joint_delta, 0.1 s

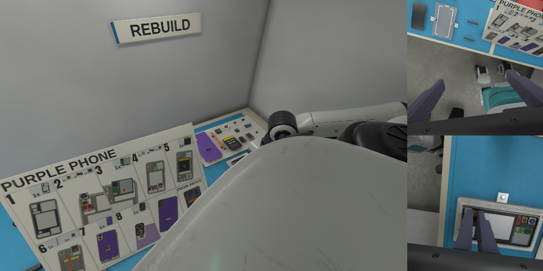R joints 93 121 -124 140 -115 72 -44, 170 -415 34, -1 2 -100, 92 -39 -1, 9. L joints 160 33 -116 91 -34 107 -127, 328 176 509, 0 0 -100, 0 -100 0, 128. Torso joints 389. Base. Head -51 44. Camera 122 -64 562, 45 -56 -69, -78 -63 0

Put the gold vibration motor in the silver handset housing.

R499497494497494494503499 B500500500
